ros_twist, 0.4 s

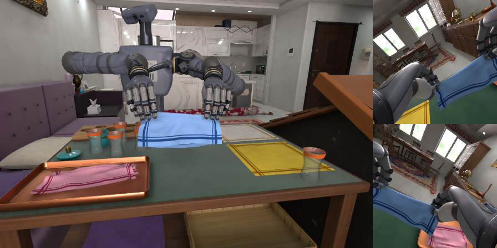R 713 92 162, 34 21 -92, 93 7 36, 0, tips 15 45 122, 21 57 125, 4 55 124, -12 52 121, -27 54 109. L 699 251 156, 36 -14 -92, -93 -7 -36, 0, tips 15 -43 122, 21 -56 125, 4 -55 124, -12 -52 122, -27 -54 109. Base. Camera 1282 155 286, -96 5 -26, 6 100 0

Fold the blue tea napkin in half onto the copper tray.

right_twist: {linear: {x: 0.078, y: -0.124, z: 0.013}, angular: {x: 0.03, y: -0.31, z: 0.04}}
right_gripper: {position: 0.000}
right_thumb: {thumb_x: 0.000, thumb_y: 0.000, thumb_z: 0.000}
right_index: {index_x: 0.000, index_y: 0.000, index_z: 0.000}
right_middle: {middle_x: 0.000, middle_y: 0.000, middle_z: 0.000}
right_ring: {ring_x: 0.000, ring_y: 0.000, ring_z: 0.000}
right_little: {little_x: 0.000, little_y: 0.000, little_z: 0.000}
left_twist: {linear: {x: 0.073, y: -0.126, z: 0.013}, angular: {x: 0.03, y: -0.30, z: 0.03}}
left_gripper: {position: 0.000}
left_thumb: {thumb_x: 0.000, thumb_y: 0.000, thumb_z: 0.000}
left_index: {index_x: 0.000, index_y: 0.000, index_z: 0.000}
left_middle: {middle_x: 0.000, middle_y: 0.000, middle_z: 0.000}
left_ring: {ring_x: 0.000, ring_y: 0.000, ring_z: 0.000}
left_little: {little_x: 0.000, little_y: 0.000, little_z: 0.000}
cmd_vel: {linear: {x: 0.000, y: 0.000}, angular: {z: 0.000}}
